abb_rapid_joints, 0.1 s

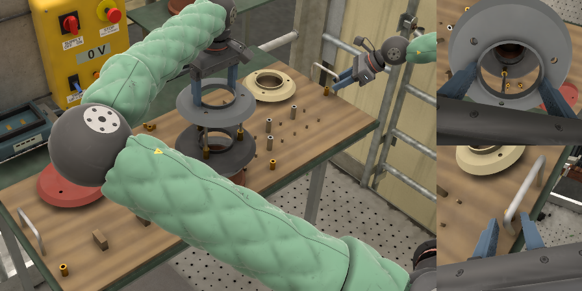R joints 107 75 -124 106 -76 26 -19, 799 -456 62, 57 46 -68, 63 -78 0, 34. L joints 120 35 -108 103 113 -84 63, 744 93 301, 0 0 -100, 0 100 0, 93. Torso joints 520. Base. Camera -57 746 1043, 58 -48 -66, -63 -78 1
T_ROB_R: MoveAbsJ [107.5,74.6,-123.8,106.0,-76.1,26.1,-19.0], vmax, fine, tool0;
T_ROB_R: g_MoveTo 34.1;
T_ROB_L: MoveAbsJ [119.6,35.2,-108.2,103.3,112.9,-84.4,63.4], vmax, fine, tool0;
T_ROB_L: g_MoveTo 93.4;
Set_torso [520.1];
Set_base [0.0,0.0,0.0];

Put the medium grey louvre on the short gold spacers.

T_ROB_L: MoveAbsJ [119.2,35.4,-108.2,103.4,112.7,-84.2,63.2], vmax, fine, tool0;
T_ROB_L: g_MoveTo 83.5;
Set_base [-0.1,0.0,0.0];
